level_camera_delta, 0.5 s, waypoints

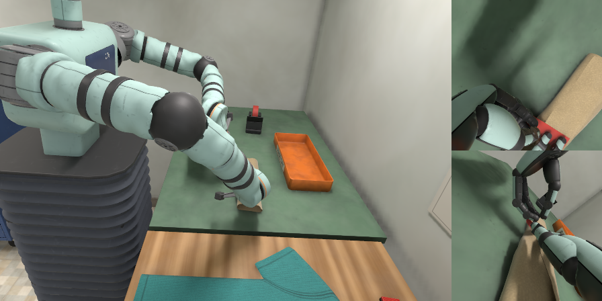R 97 543 672, 4 97 23, 18 -23 96, 25, tips 47 87 62, 23 121 81, 4 129 85. L 71 484 751, 81 58 -11, 57 -82 -7, 0, tips 13 -35 103, 17 -47 104, 3 -49 104. Base. Camera 1357, 3 49 87, 100 -6 0

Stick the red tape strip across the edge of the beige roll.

R499504499497500501485t500500500i500500500m500488511 L508529499500500500500t500499500i500500500m500500500 B500500500
